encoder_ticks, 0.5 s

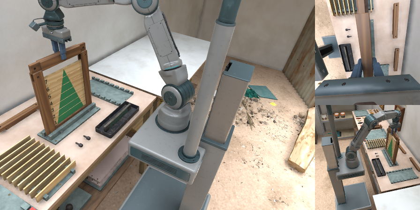R joints 12 26 39 81 -16 79 -62, 570 137 379, 0 0 -100, 100 -1 0, 25. Torso joints 536. Base. Camera -168 770 827, 30 -74 -60, -89 -45 10
2184,2346,2496,2967,1860,2946,1346,25,536,0,0,2048

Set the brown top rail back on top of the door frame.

2183,2358,2488,3016,1853,2889,1356,0,536,0,0,2048
